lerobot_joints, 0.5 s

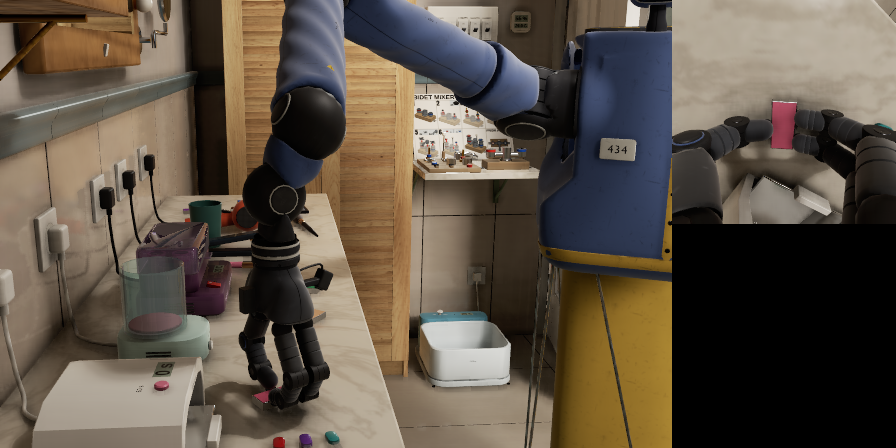R joints -59 146 34 83 -56 29 77, 887 -420 10, 0 0 -100, 52 85 0, 21, tips 0 -23 158, 15 20 159, -15 20 159. Torso joints 590. Base. Camera 1650 -18 441, -90 -38 -23, -39 92 0
{"j1.pos": -59.3, "j2.pos": 146.2, "j3.pos": 34.4, "j4.pos": 83.0, "j5.pos": -55.7, "j6.pos": 28.8, "j7.pos": 77.3, "grip.pos": 14, "thumb_x.pos": 0.0, "thumb_y.pos": -23.3, "thumb_z.pos": 158.3, "index_x.pos": 15.2, "index_y.pos": 20.1, "index_z.pos": 159.4, "middle_x.pos": -15.2, "middle_y.pos": 20.1, "middle_z.pos": 159.4, "t1.pos": 590.2, "forward.pos": 0.0, "left.pos": 0.0, "turn_left.pos": 0.0}

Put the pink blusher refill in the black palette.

{"j1.pos": -55.6, "j2.pos": 144.3, "j3.pos": 33.6, "j4.pos": 86.1, "j5.pos": -57.2, "j6.pos": 29.0, "j7.pos": 76.9, "grip.pos": 4, "thumb_x.pos": 0.0, "thumb_y.pos": -18.7, "thumb_z.pos": 156.3, "index_x.pos": 15.2, "index_y.pos": 16.5, "index_z.pos": 158.7, "middle_x.pos": -15.2, "middle_y.pos": 15.4, "middle_z.pos": 158.1, "t1.pos": 590.3, "forward.pos": 0.0, "left.pos": -0.1, "turn_left.pos": 0.0}
